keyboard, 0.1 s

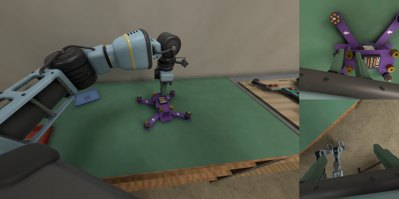R 394 180 22, 0 100 0, 95 0 -33, 110. L 66 311 387, 1 100 -1, 2 -1 -100, 25. Base. Head 19 44. Camera 385, 0 69 72, 100 0 0

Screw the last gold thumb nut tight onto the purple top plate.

L> x11
